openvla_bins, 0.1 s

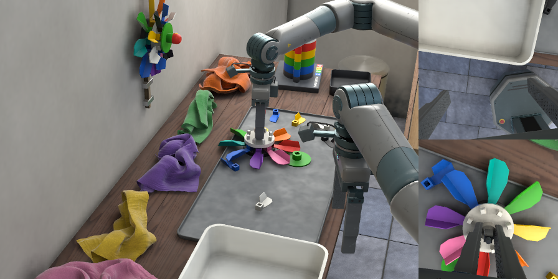R 144 -19 1984, 0 86 51, 12 -50 86, 20. L 258 162 1342, 0 86 51, 3 -51 86, 128. Camera 1048, 0 -86 -51

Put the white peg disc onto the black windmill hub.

128 128 128 128 128 128 59 128 128 128 128 128 128 255
